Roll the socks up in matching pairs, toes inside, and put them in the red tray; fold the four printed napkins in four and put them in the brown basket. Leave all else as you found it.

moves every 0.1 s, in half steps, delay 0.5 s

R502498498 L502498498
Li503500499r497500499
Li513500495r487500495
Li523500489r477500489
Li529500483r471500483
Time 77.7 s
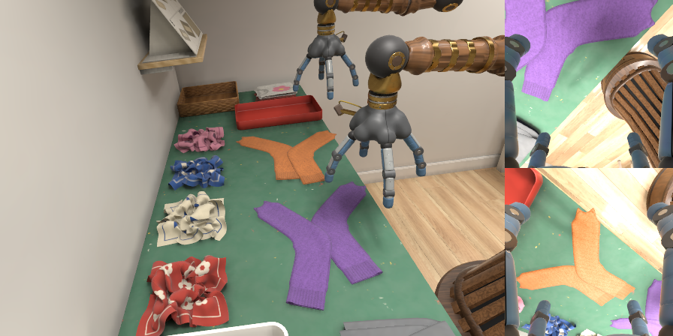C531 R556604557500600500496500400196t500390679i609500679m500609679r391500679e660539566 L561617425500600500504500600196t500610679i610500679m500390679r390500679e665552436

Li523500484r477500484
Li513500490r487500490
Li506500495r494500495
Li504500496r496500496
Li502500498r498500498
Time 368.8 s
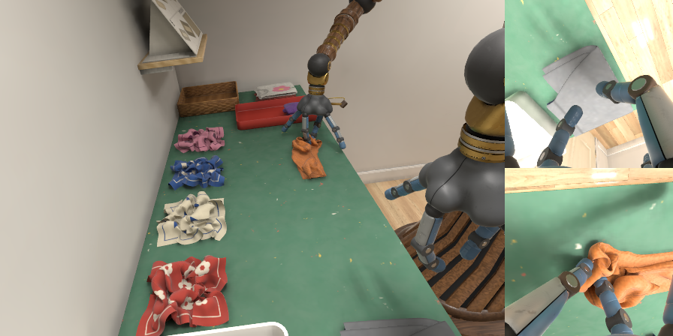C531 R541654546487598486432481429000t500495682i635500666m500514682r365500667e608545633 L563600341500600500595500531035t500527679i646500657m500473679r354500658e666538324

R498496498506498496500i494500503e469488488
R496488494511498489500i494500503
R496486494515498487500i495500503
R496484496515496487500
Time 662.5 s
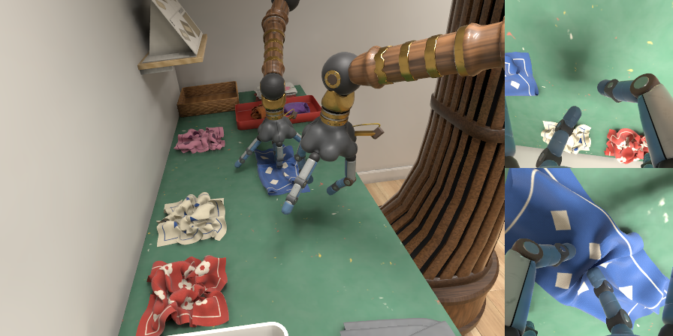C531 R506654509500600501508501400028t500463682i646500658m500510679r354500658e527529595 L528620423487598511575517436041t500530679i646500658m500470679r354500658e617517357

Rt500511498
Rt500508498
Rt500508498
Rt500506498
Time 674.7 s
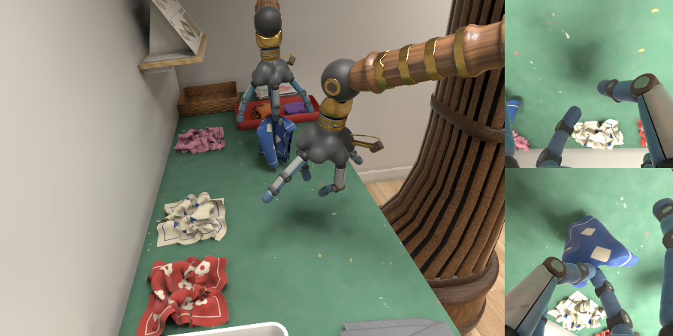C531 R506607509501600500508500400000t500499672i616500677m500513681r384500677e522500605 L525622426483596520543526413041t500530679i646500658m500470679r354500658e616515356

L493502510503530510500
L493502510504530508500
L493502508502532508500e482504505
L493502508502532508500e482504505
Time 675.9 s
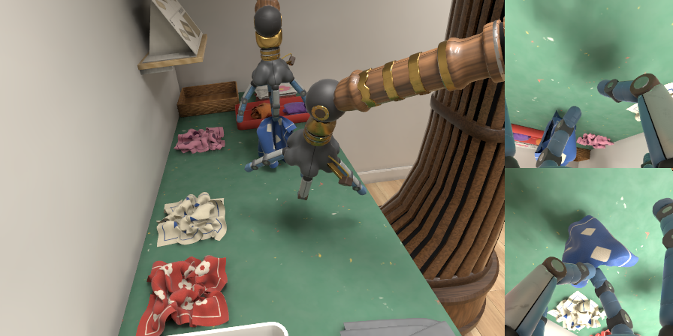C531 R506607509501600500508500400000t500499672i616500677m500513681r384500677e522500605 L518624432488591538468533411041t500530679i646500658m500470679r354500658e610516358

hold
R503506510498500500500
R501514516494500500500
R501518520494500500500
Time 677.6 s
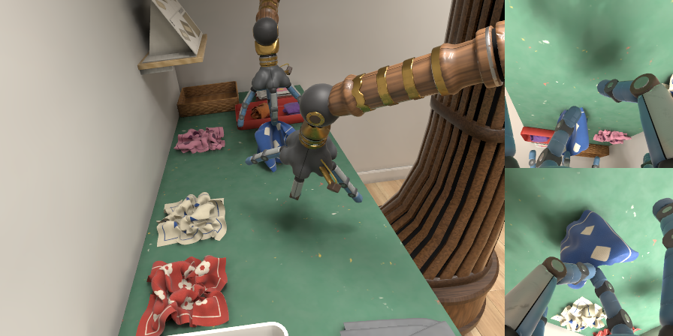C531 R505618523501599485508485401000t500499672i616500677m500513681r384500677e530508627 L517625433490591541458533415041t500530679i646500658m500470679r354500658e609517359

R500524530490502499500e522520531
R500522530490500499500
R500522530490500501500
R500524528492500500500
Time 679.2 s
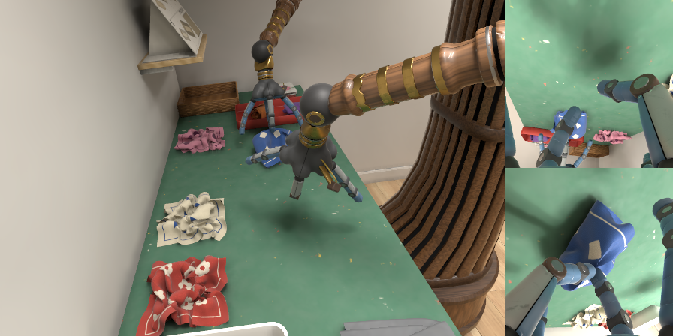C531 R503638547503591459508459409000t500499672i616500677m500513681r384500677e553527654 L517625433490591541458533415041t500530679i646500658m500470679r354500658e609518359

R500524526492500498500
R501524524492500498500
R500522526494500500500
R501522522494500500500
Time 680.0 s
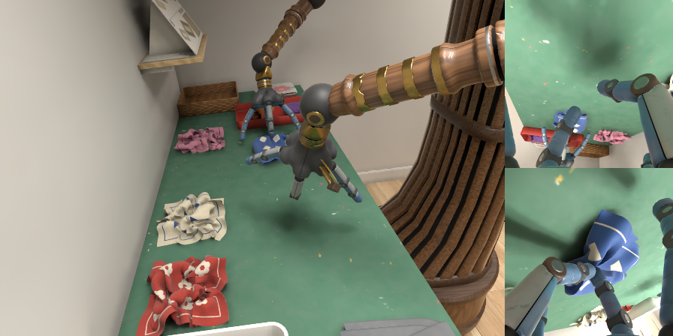C531 R502649557504586449507449414000t500499672i616500677m500513681r384500677e564539659 L517625433490591541458533415041t500530679i646500658m500470679r354500658e609518359

hold
R502496504m500468477 L499502520496494496500t500497500m500503500
Rt500499499i508500496m500478484r492500497 L498504540492488495500t500495500m500506500
R500496506t500483504i517500491m500500494r483500491e494496498 L497504550492486493500t500495500
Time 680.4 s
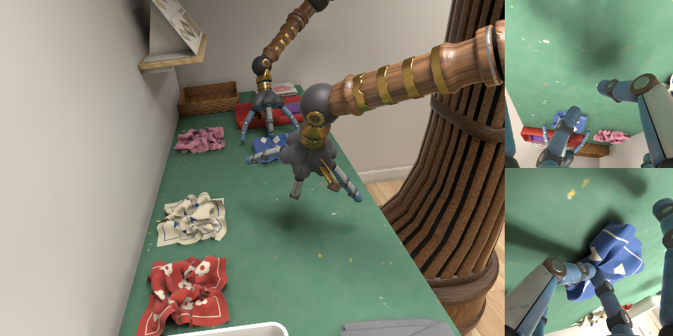C531 R502651559504585447507447415000t500499672i616500677m500513681r384500677e566541659 L517625433490591541458533415041t500530679i646500658m500470679r354500658e609517359

R500496506t500476506i522500487m500515498r478500487e494496498 L497504550492486493500t500498499m500504498
R500496506t500473507i520500487m500519500r484500489e498500498 L499506548490486493500t500492496i498500502m500512494r504500504
R502496504t500485503i515500488r487500490 L499506548492486493500t500498499i500500499m500504498r500500501
R505486510502504500500t500494501m500508501r491500492 L499508554492486493500t500493498i498500502m500510496r505500504
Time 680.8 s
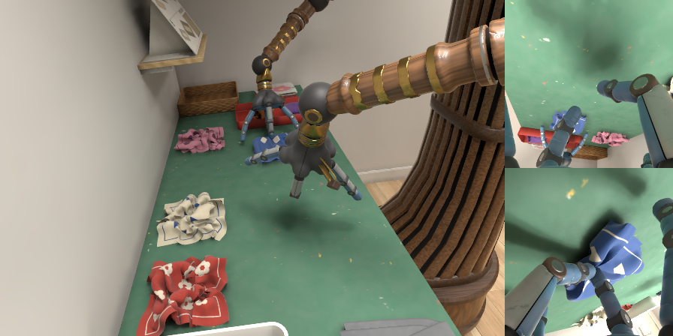C531 R502651559504585448507447415000t500499672i617500676m500513681r382500676e566541659 L517626436490592538463532413036t500528679i646500658m500472679r354500658e605517360

R507474514504508500500m500502501 L500510562492486493500t500490495i495500504m500515492r505500504e438510534
R507470516506510500500 L498512566492486493500t500488493i493500506m500517490r508500506e436514538
R507470518506508500500 L498512564492484493500t500507504i505500496m500489506r491500492e440518540
R507470516506508500500 L498512564492484495500i505500496e442518542
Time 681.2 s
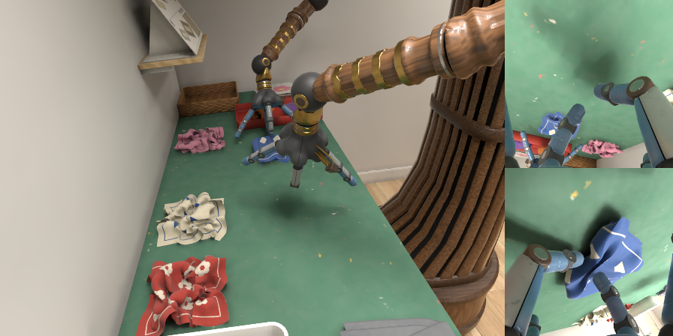C531 R502650560504585448507447415037t500471679i642500661m500528678r360500663e566540660 L516627447492595531475528407020t500521676i644500659m500482676r356500659e595516364

R507470516506508502500 L500510564492486495500i506500495
R507470514506508500500 L500512566494486494500i504500496r495500496
R507470516506510500500e493466510 L498512564494484494500r496500497
R507470516506510500500e495466510 L498512562492484493500r498500498
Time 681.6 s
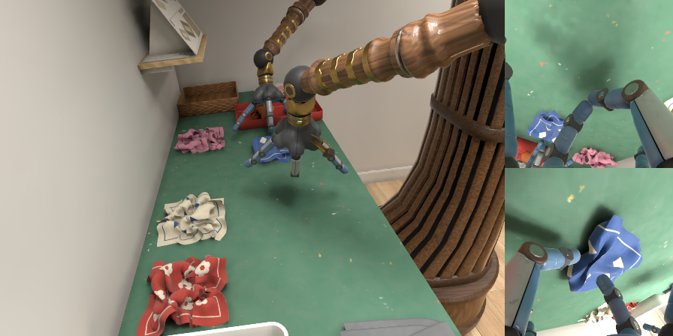C531 R503644564501587451501451413041t500470679i646500657m500530679r354500657e567534664 L515630460495597524488523403001t500513673i638500665m500493670r365500667e582519372

R509470515506508500500 L498510562492484493500i505500496
R513466521506512500500 L500512566492488497500i505500496
R520460529506516500500 L500514566492490498500r498500498
R522456533504518498500 L498514566494492500500i500500499e454518563
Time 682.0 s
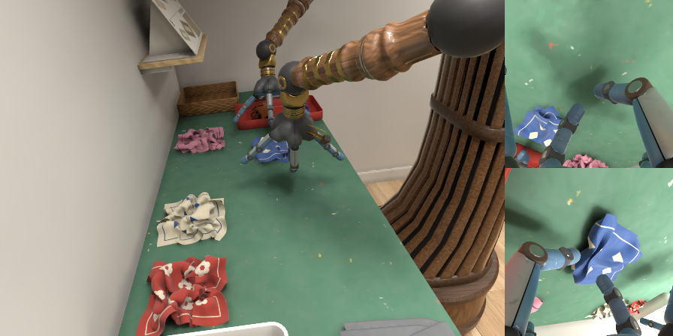C531 R504638567498589455495455411040t500470679i646500657m500530679r354500657e567526668 L515633475497598518500518402027t500524679i643500660m500477679r355500658e571524381

R524458531504518498500 L500514566494492500500
R522460531504516498500 L498514564492492500500i502500498
R522458531504516498500e523466523 L498514564492492500500i503500497
R522458531504518498500e525466522 L498514564494490500500i503500497
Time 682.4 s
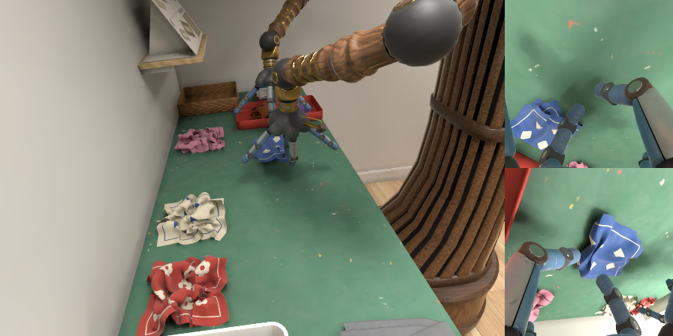C531 R506631573494591460486459410040t500470679i646500657m500530679r354500657e570519673 L514636489500599511511511401027t500524679i646500657m500477679r356500659e560529394

R522458531506518500500e525468520 L498514564494490500500i505500496
R524458531506518500500e527468520 L500514564494492498500i505500496
R522460527504516498500 L502512560494492498500
R513476515 L500506536
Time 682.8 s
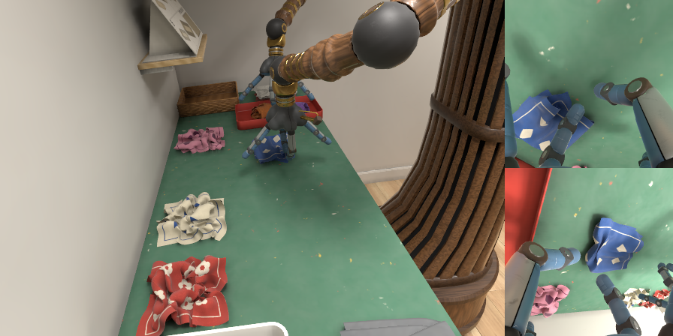C531 R511622580490593464473462411040t500470679i646500657m500530679r354500657e577511679 L514640503500600505517505402027t500524679i642500661m500477679r356500659e552533409

R504492504500502500500 L501502510i501500499
L500500496500500502500
hold
R504498498
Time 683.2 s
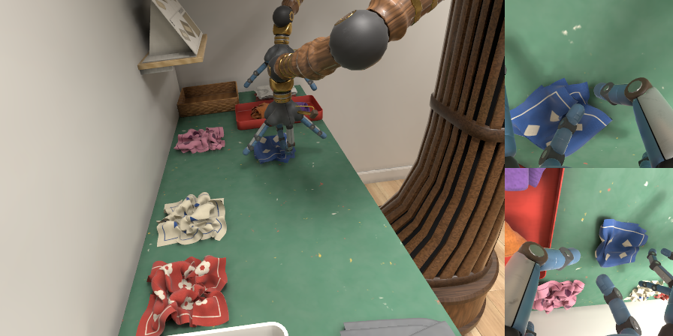C531 R515613587485594469461466415040t500470679i646500657m500530679r354500657e584504684 L513643517501600500525500403027t500524679i645500658m500477679r356500659e546537425

L504498500
hold
R504498496 L504498498
L504498496
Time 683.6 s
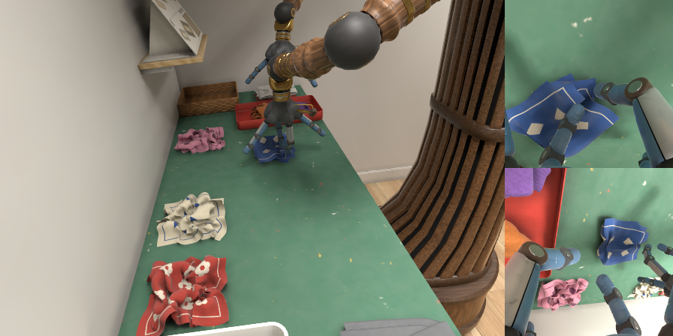C531 R515612588485594469460465415040t500470679i646500657m500530679r354500657e585504685 L513644519500600500525500403028t500524679i646500657m500477679r356500659e545538426

hold
hold
hold
L503502510502486502500t500505500m500494500
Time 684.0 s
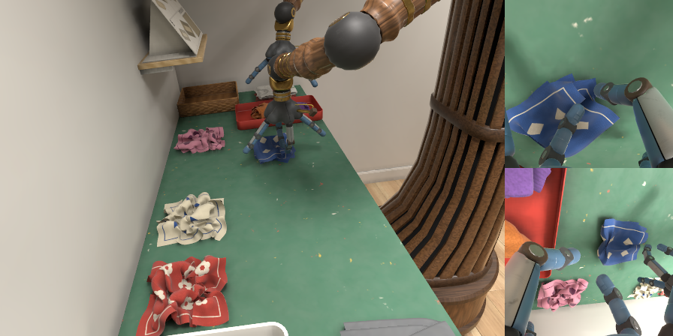C531 R515612588485594469460465415040t500470679i646500657m500530679r354500657e585504685 L513644519500600500525500403028t500524679i646500657m500477679r356500659e545538426

L505506520504474502500e503516512
L507506522504470502500
L503504522504468504500m500498500
L505506522504468504500
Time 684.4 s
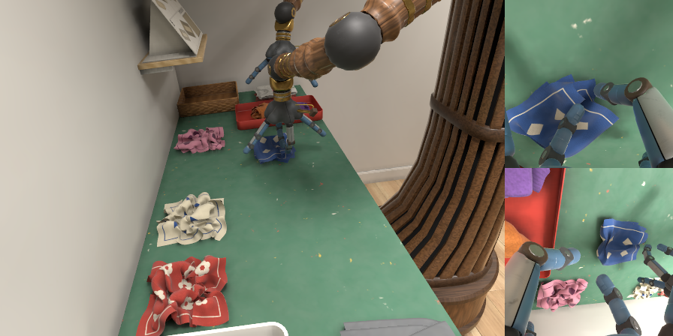C531 R516612588485594469460465415040t500470679i646500657m500530679r354500657e585504685 L513644519500600500525500403028t500524679i646500657m500477679r356500659e545538426

L507508522504468502500
L505506522504468502500
L505506522502470504500
L505506522502470504500e505518518
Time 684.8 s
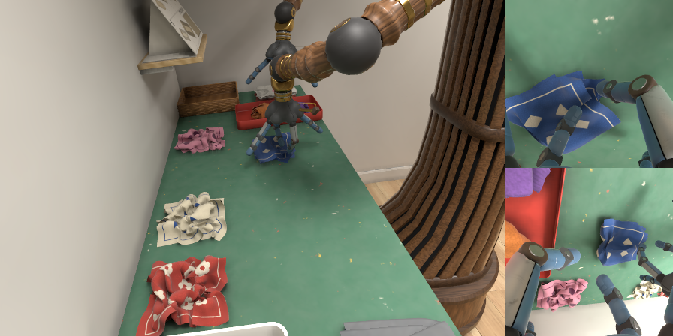C531 R515612588485594469460465415040t500470679i646500657m500530679r354500657e585504685 L514645524498600502546503411038t500529679i646500657m500471679r356500659e547542428

L505506522504472504500e507518518
L503512512504482502500e507516512
L504518502
L504520498
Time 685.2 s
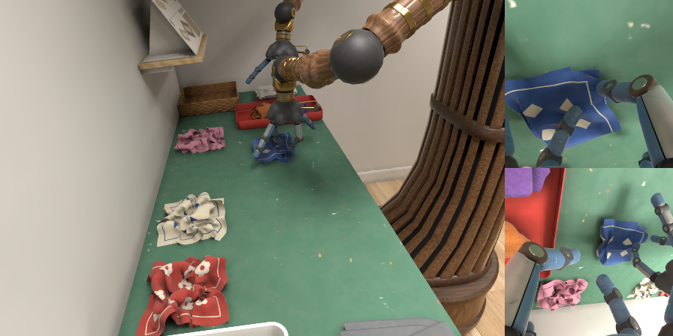C531 R516612588485594469460466415040t500470679i646500657m500530679r354500657e585504685 L515647529496600504566505425038t500529679i646500657m500471679r356500659e549548431

L502520498
L502516498
L502510500
L502506500
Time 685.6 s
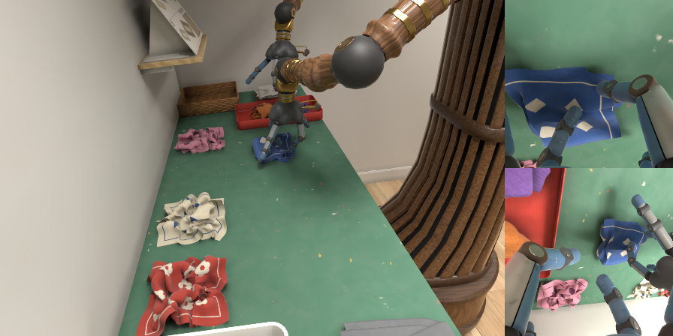C531 R516612588485594469460465415040t500470679i646500657m500530679r354500657e585504685 L515650532495600505576507435038t500529679i646500657m500471679r356500659e551551433

L502506498
L502504498
hold
hold
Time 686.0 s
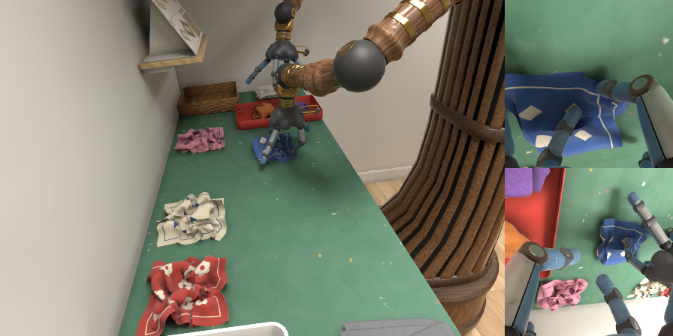C531 R515612588485594469460465415040t500470679i646500657m500530679r354500657e585504685 L515654532494600505576508435038t500529679i646500657m500471679r356500659e552553434

Lt500492500
hold
L500502498500500502500t500492500
Lt500492500
Lt500492500
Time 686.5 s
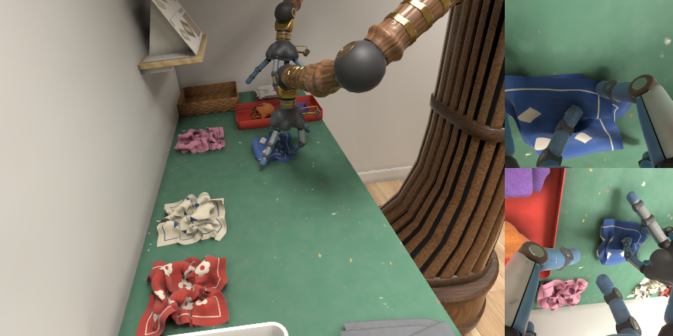C531 R516612588485594469460465415040t500470679i646500657m500530679r354500657e585504685 L515654532495600505576507435037t500528678i646500657m500471679r356500659e552553434

Lt500492499
Lt500491498
hold
hold
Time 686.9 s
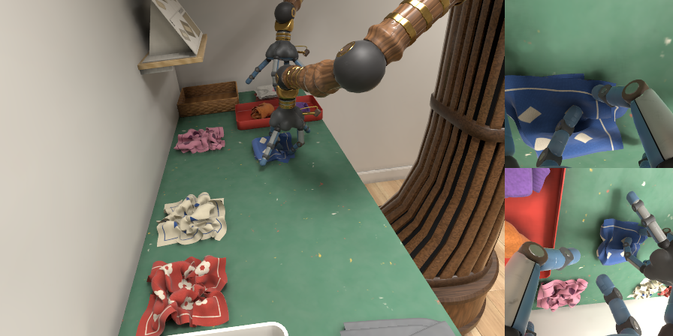C531 R516612588485594469460465415040t500470679i646500657m500530679r354500657e585504685 L515654532494600505576508435027t500518678i646500657m500471679r356500659e552553434

hold
hold
hold
hold
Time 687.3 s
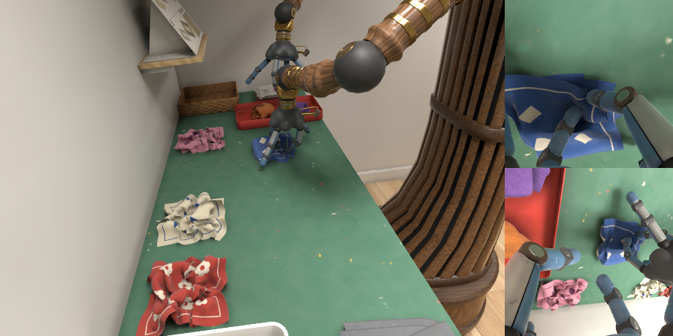C531 R515612588485594469460465415040t500470679i646500657m500530679r354500657e585504685 L515655532494600505576508435016t500507677i646500657m500471679r356500659e552553434

hold
hold
hold
L502498498
hold
L502496498
hold
L502496498
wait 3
L502502498
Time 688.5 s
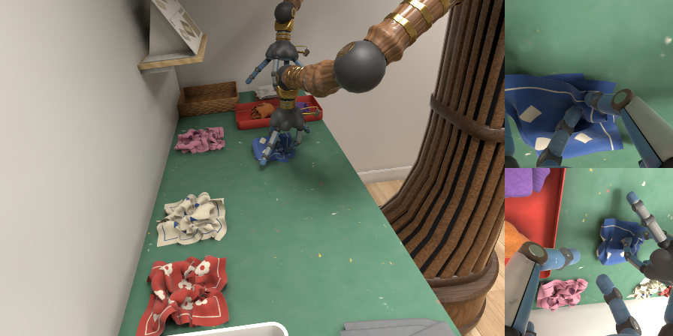C531 R515612588485594469460465415040t500470679i646500657m500530679r354500657e585504685 L515654532494600505576508435015t500506676i646500657m500471679r356500659e552553434

L502504498
hold
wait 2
Lt500496497m500505500
Lm500510496
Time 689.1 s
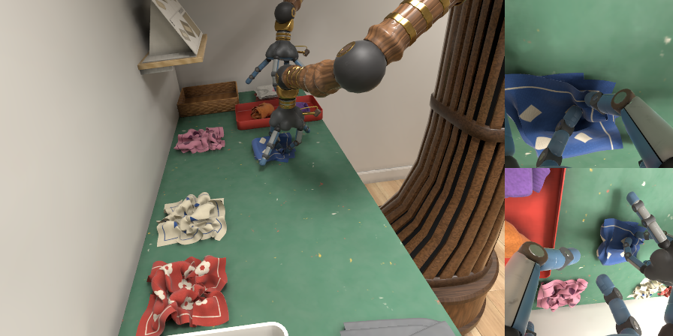C531 R516612588485594469460465415040t500470679i646500657m500530679r354500657e585504685 L515655532494600505576508435015t500506676i646500657m500471679r356500659e552554434

Lm500510496
Lm500510495
Lm500509496
Lm500508497
Lm500508497
Lm500509496
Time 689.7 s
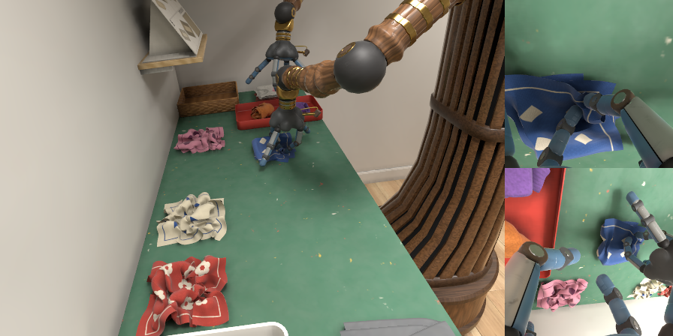C531 R515612588485594469460465415040t500470679i646500657m500530679r354500657e585504685 L515655532494600505576508435006t500502674i646500657m500477677r356500659e552554434

Lm500509495
Lm500510495
hold
hold
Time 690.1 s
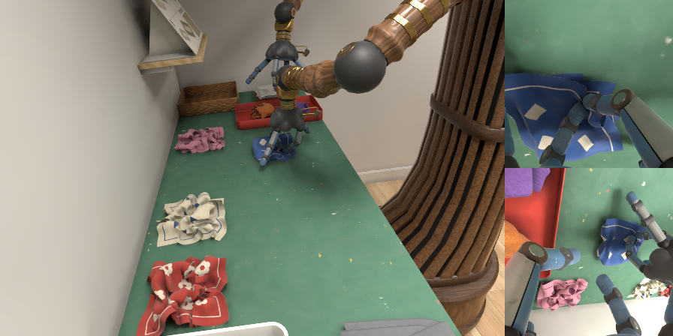C531 R515612588485594469460465415040t500470679i646500657m500530679r354500657e585504685 L515655532494600505576508435000t500503675i646500657m500484675r356500659e552554434

L502490498
L502480496m500510494
L502476494
L504478494
L504478494m500510494
L502476494e492486497
L502476494e490484497
L502476494
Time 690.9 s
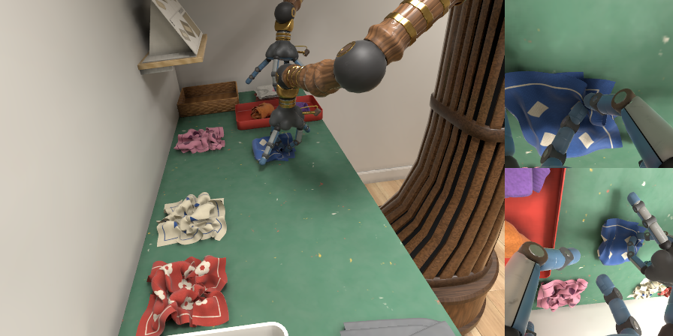C531 R515612588485594469460465415040t500470679i646500657m500530679r354500657e585504685 L515652531494600505576508435000t500504675i646500657m500485675r356500659e552552432

L504478494
L502478494
L502486496
hold
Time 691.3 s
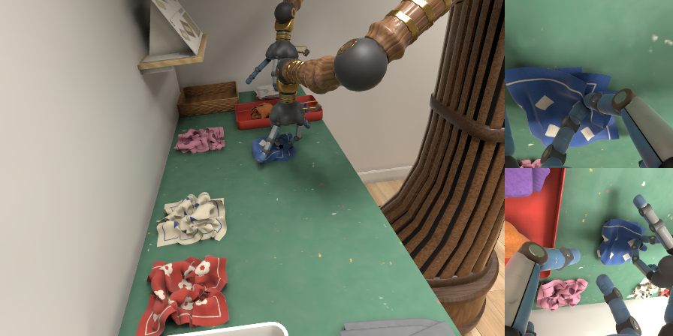C531 R516612588485594469460465415040t500470679i646500657m500530679r354500657e585504685 L515647530494600505576508435000t500504675i646500657m500485675r356500659e551550430

hold
hold
hold
hold
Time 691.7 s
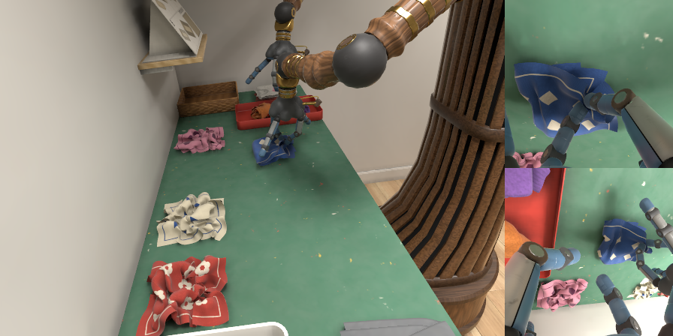C531 R516612588485594469460465415040t500470679i646500657m500530679r354500657e585504685 L515643529494600505576508435000t500504675i646500657m500485675r356500659e550548429

L505478488
L507458480
L507452476
L509454477e497476476
L509454477e495474478
R502498500 L507454480e497476478
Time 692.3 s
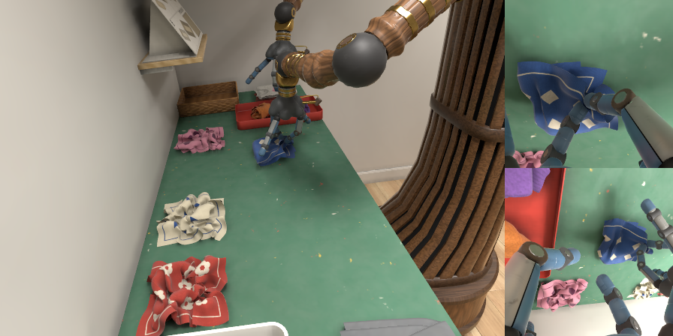C531 R515612588485594469460465415040t500470679i646500657m500530679r354500657e585504685 L516641529494600505576508435000t500504675i646500657m500485675r356500659e550548428

L507454480
L507452478500500500500
L509452477
L509454477
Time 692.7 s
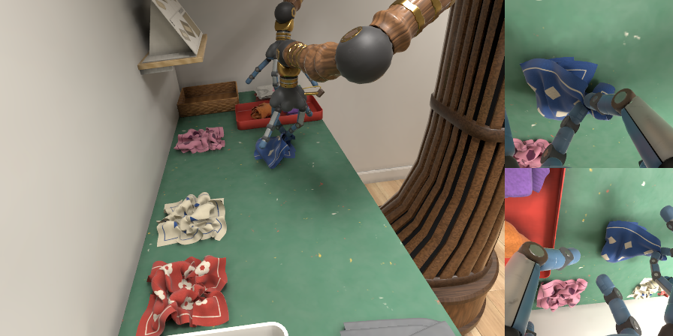C531 R516612588485594469460465415040t500470679i646500657m500530679r354500657e585504685 L517631524493600505576508435000t500504675i646500657m500485675r356500659e550543421

L509456475500500500500
L510458475502500502500e504478474
L513458477502500502500e506478472
L513458477502500502500e506480474
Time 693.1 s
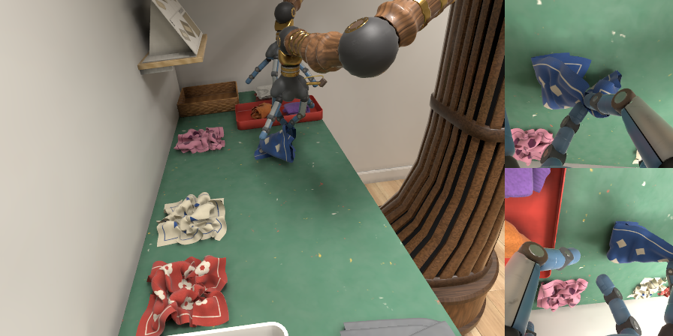C531 R515612588485594469460465415040t500470679i646500657m500530679r354500657e585504685 L518621519493600506576509435000t500504675i646500657m500485675r356500659e551539415

L513458477502500502500
L510458475502500502500
L510458475502500504500
L513458477502500504500
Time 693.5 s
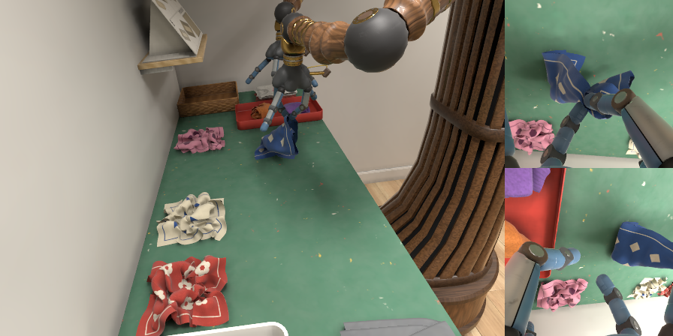C531 R515612588485594469460465415040t500470679i646500657m500530679r354500657e585504685 L520611514492599507575511435000t500504675i646500657m500485675r355500659e552534409

L513458477502500502500
L511458477502500502500e509476475
L510458475502500502500
L512460475502500502500
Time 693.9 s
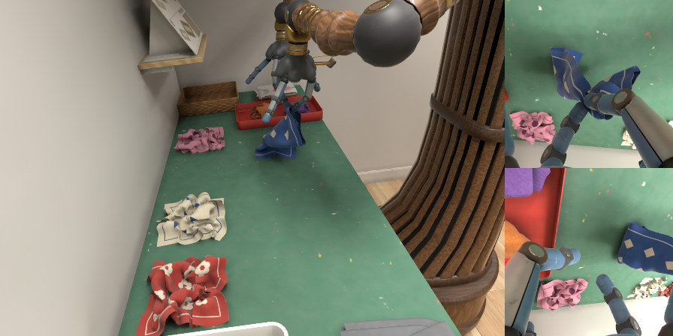C531 R515612588485594469460465415040t500470679i646500657m500530679r354500657e585504685 L522602509489599509575514435000t500504675i646500657m500485675r355500659e555530402

L512470471502500502500
L510478467
L512482465502500502500
L512482465
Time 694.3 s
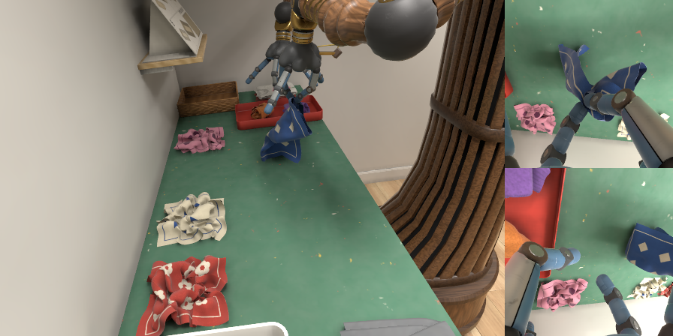C531 R515612588485594469460465415040t500470679i646500657m500530679r354500657e585504685 L524593505487599510575516436000t500504675i646500657m500485675r355500659e557526396

L512482465
L510482465500500502500m500510494
L510482465502500502500e528486470
L510484467
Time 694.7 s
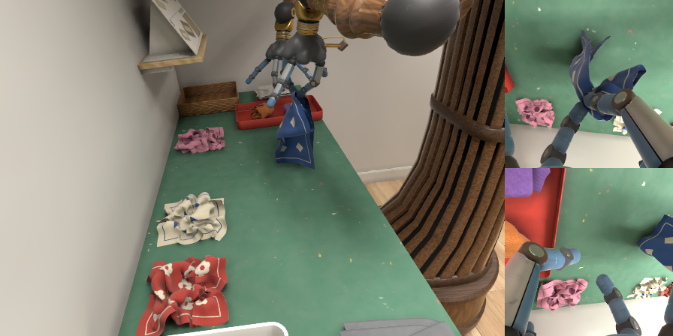C531 R516612588485594469460465415040t500470679i646500657m500530679r354500657e585504685 L526587498486598512575519436000t500504675i646500657m500485675r355500659e563524389

L507490480
hold
L502498498m500510494
hold
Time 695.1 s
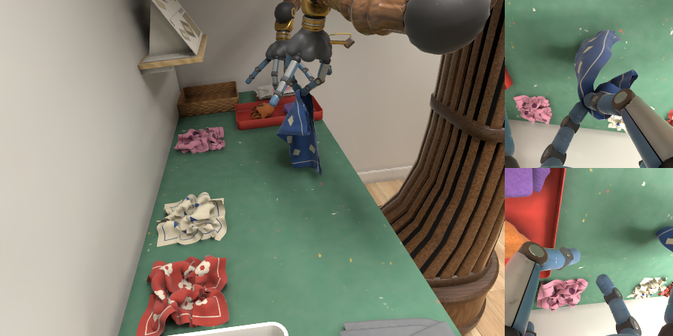C531 R515612588485594469460465415040t500470679i646500657m500530679r354500657e585504685 L527583491484598513574520436000t500504675i646500657m500485675r355500659e569521382

hold
hold
Lm500510494
hold
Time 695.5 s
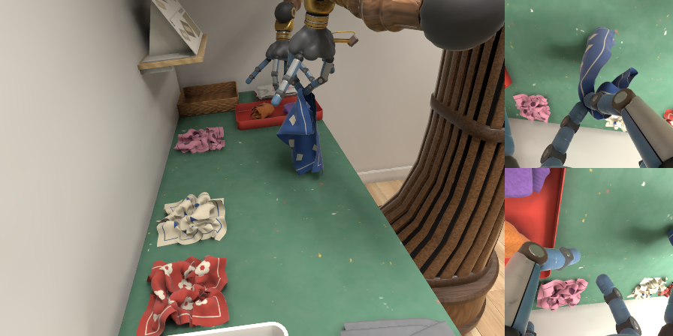C531 R516612588485594469460466415040t500470679i646500657m500530679r354500657e585504685 L528582488485598513574520436000t500504675i646500657m500485675r355500659e571520380

hold
hold
hold
hold
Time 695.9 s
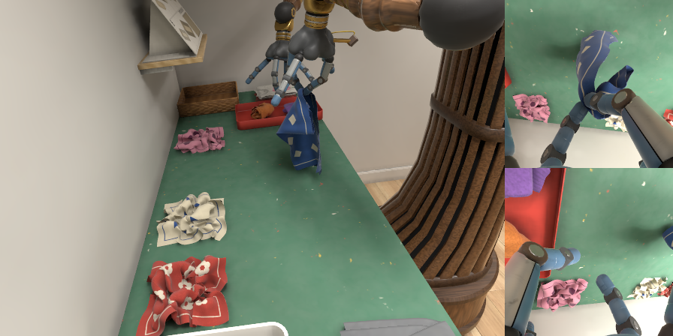C531 R516612588485594469460466415040t500470679i646500657m500530679r354500657e585504685 L528582488485598513574520436000t500505675i646500657m500485675r355500659e571520380

hold
hold
hold
hold
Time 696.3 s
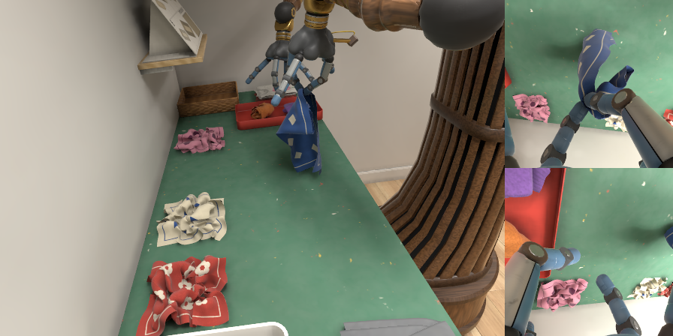C531 R515612588485594469460466415040t500470679i646500657m500530679r354500657e585504685 L528582488485598513574520436000t500505675i646500657m500486675r355500659e571520380

hold
hold
hold
hold
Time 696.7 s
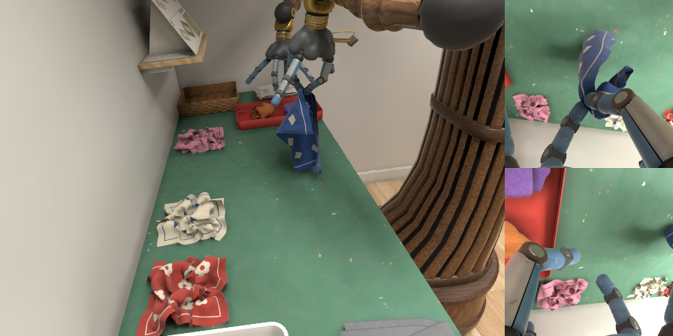C531 R516612588485594469460466415040t500470679i646500657m500530679r354500657e585504685 L528582488485598513574520436000t500505675i646500657m500486675r355500659e571520380

hold
hold
hold
hold
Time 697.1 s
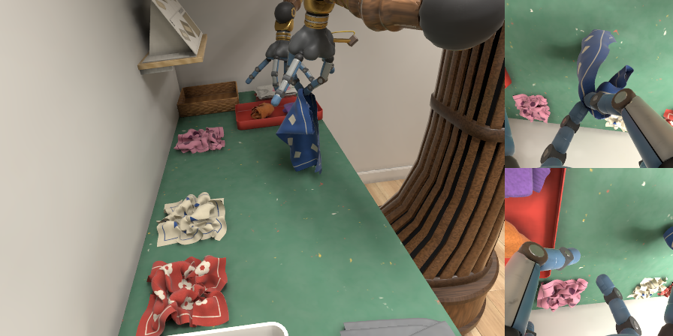C531 R516612588485594469460466415040t500470679i646500657m500530679r354500657e585504685 L528582488485598513574520436000t500505675i646500657m500486675r355500659e571520380

hold
hold
hold
hold
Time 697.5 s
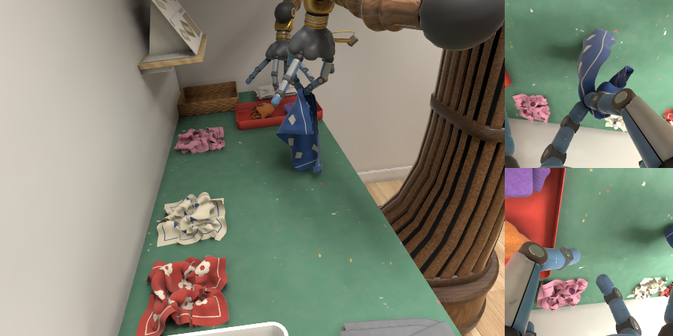C531 R516612588485594469460466415040t500470679i646500657m500530679r354500657e585504685 L528582488485598513574520436000t500505675i646500657m500486675r355500659e571520380

hold
hold
hold
hold
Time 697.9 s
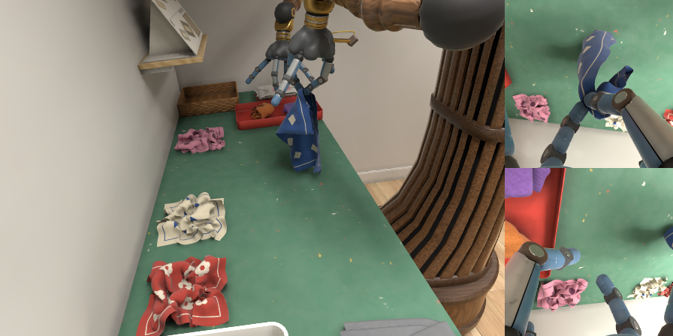C531 R516612588485594469460466415040t500470679i646500657m500530679r354500657e585504685 L528582488485598513574520436000t500505675i646500657m500486675r355500659e571520380

hold
hold
hold
hold
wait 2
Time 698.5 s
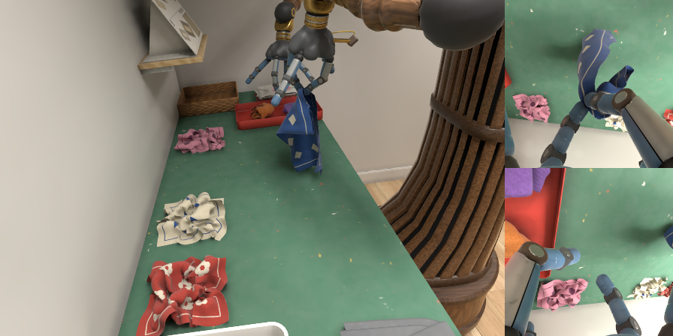C531 R516612588485594469460466415040t500470679i646500657m500530679r354500657e585504685 L528582488485598513574520436000t500505675i646500657m500486675r355500659e571520380

hold
L503508486
L504518474498500500500
L506522468498500498500
